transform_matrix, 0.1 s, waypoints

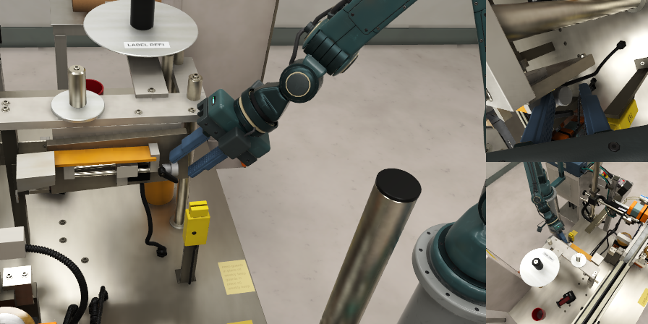R 391 -231 223, 65 -14 -75, -73 16 -66, 30. Camera 570 439 829, -28 -71 -65, -96 25 14
matrix: -0.208 -0.734 0.647 0.391 -0.978 0.155 -0.138 -0.231 0.001 -0.662 -0.750 0.223; gripper: 0.030

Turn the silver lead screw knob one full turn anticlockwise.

matrix: -0.213 -0.741 0.637 0.391 -0.977 0.158 -0.144 -0.226 0.006 -0.653 -0.757 0.218; gripper: 0.029
